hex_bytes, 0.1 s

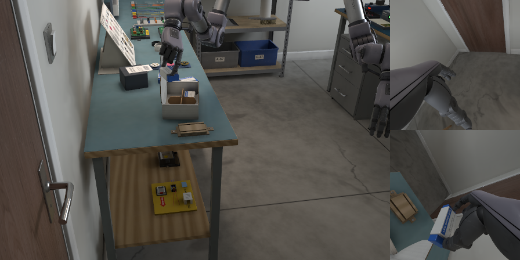R -95 525 1337, -37 91 -19, 34 -6 -94, 47, tips 14 4 125, 24 88 126, 5 45 63, -12 42 56, -28 40 51. L 584 624 1108, 0 100 0, 36 0 93, 96, tips 15 12 123, 26 -105 124, 5 -106 125, -16 -106 122, -40 -102 103. Base. Camera 771, 0 51 86, 100 0 0

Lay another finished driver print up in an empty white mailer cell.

8AE75F87586C7D98C0ABC800800800800800800800800800800800800800800800800800800800800800000800800800800800800800800800800800800800800800800800800
